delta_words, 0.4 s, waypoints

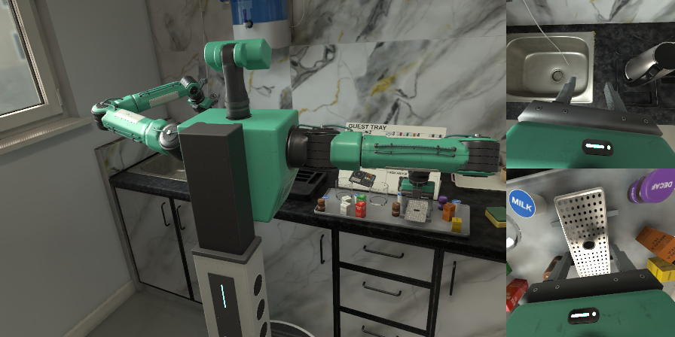R 549 776 1264, 1 100 0, 89 -1 -45, 77. L -257 459 1777, 24 81 53, 79 15 -59, 56. Base. Camera 804, -4 39 92, 99 10 0

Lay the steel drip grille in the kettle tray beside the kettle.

R up 1 close 14 L right 0 B500500500
